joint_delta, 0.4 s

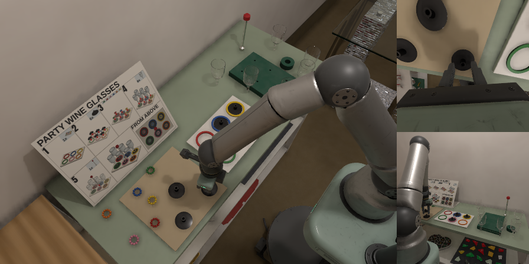R joints -21 36 15 110 -16 35 28, 447 266 49, 1 0 -100, 31 -95 0, 34. Torso joints 510. Camera 232 568 976, 35 -40 -85, -76 -65 -1

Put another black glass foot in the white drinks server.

R491524489501492474507500
